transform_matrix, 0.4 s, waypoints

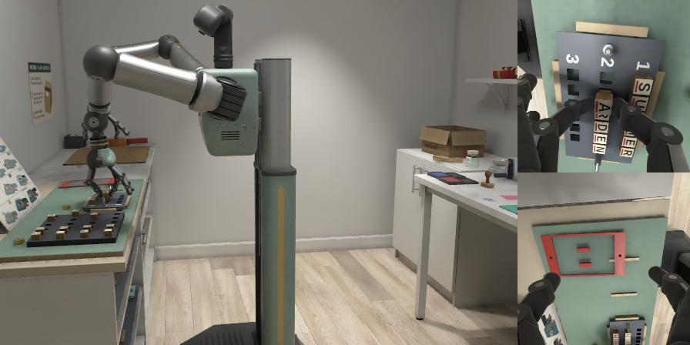R 512 -411 202, -1 -1 -100, -100 -1 1, 100, tips 0 -59 145, 23 101 130, 0 58 147, -23 102 129. L 450 13 66, -7 0 -100, 100 0 -7, 13, tips 0 16 144, 23 -78 145, 0 -15 146, -23 -82 144. Base. Camera 216 1772 454, -15 -97 -19, -99 16 0
right matrix: 0.011 -1.000 -0.006 0.512 -1.000 -0.011 -0.005 -0.411 0.005 0.006 -1.000 0.202; gripper: 0.100; thumb: 0.000 -0.059 0.145; index: 0.023 0.101 0.130; middle: 0.000 0.058 0.147; ring: -0.023 0.102 0.129
left matrix: -0.004 0.997 -0.073 0.450 1.000 0.004 -0.002 0.013 -0.001 -0.073 -0.997 0.066; gripper: 0.013; thumb: 0.000 0.016 0.144; index: 0.023 -0.078 0.145; middle: 0.000 -0.015 0.146; ring: -0.023 -0.082 0.144
base: 0.000 0.000 0.000

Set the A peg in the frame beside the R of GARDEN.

right matrix: 0.001 -1.000 -0.005 0.511 -1.000 -0.001 -0.006 -0.411 0.006 0.005 -1.000 0.202; thumb: 0.000 -0.061 0.146; index: 0.023 0.103 0.130; middle: 0.000 0.059 0.147
left matrix: -0.004 0.997 -0.072 0.450 1.000 0.004 -0.001 0.013 -0.001 -0.072 -0.997 0.059; gripper: 0.000; thumb: 0.000 0.001 0.138; middle: 0.000 0.009 0.135; ring: -0.023 -0.081 0.144
